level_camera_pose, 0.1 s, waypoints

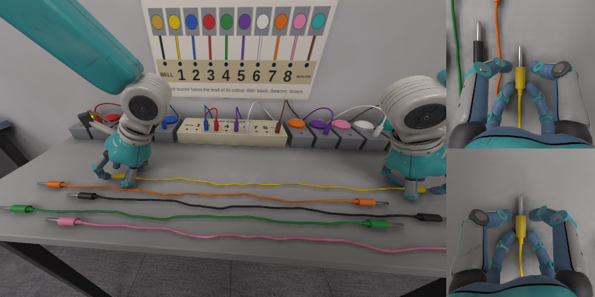R 417 262 236, 56 83 -3, -63 40 -67, 30, tips 0 -24 123, 24 0 123, 0 20 121, -20 0 121. L -242 262 274, -55 83 3, -54 -39 74, 31, tips 0 24 123, 24 0 123, 0 -20 121, -20 0 121. Base. Head 0 35. Camera 280, 0 57 82, 100 0 0
R604566309556583497437540433030t500500500i500500500m500500500r500500500 L439566319445583503446461574031t500500500i500500500m500500500r500500500 B500500500 E500500

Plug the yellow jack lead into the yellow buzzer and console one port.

R604567309556583496436540434036m500507503r494500502 L439567319444583503446461574036t500501500i499500500m500496502r495500503 E501500
